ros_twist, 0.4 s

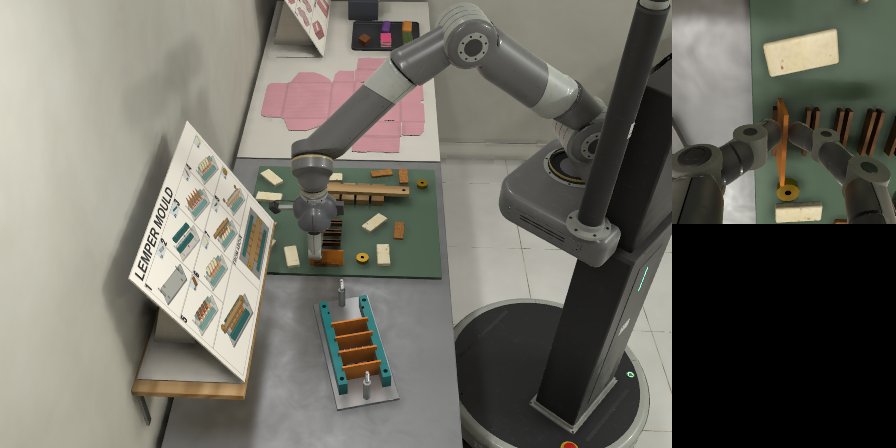R 430 476 63, 4 -4 -100, 65 -76 5, 4, tips 0 -14 176, 30 125 156, 0 13 178, -30 122 160. Base. Camera -472 1307 1269, 52 -52 -68, -72 -70 -2

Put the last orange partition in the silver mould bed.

twist: {linear: {x: -0.001, y: -0.001, z: 0.021}, angular: {x: 0.00, y: 0.00, z: 0.00}}
gripper: {position: 0.000}
thumb: {thumb_x: 0.000, thumb_y: 0.007, thumb_z: -0.004}
index: {index_x: 0.000, index_y: -0.011, index_z: 0.008}
middle: {middle_x: 0.000, middle_y: -0.012, middle_z: -0.005}
ring: {ring_x: 0.000, ring_y: -0.009, ring_z: 0.007}
cmd_vel: {linear: {x: 0.000, y: 0.000}, angular: {z: 0.000}}
